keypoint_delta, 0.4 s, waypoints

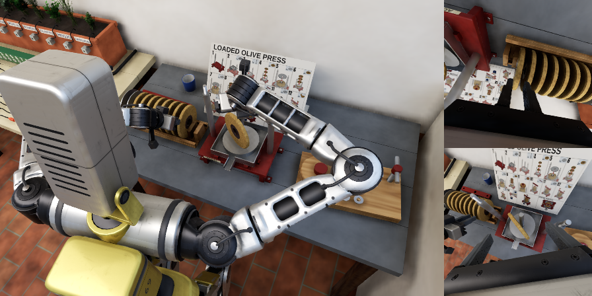R -11 657 624, -6 82 57, 99 0 10, 110. L -259 832 740, 26 77 59, -91 0 41, 22. Base. Camera 999, -8 81 59, 100 9 0

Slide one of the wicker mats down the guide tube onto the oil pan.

R519539488515496487425497514 L500500500500500500500500500 B500500500
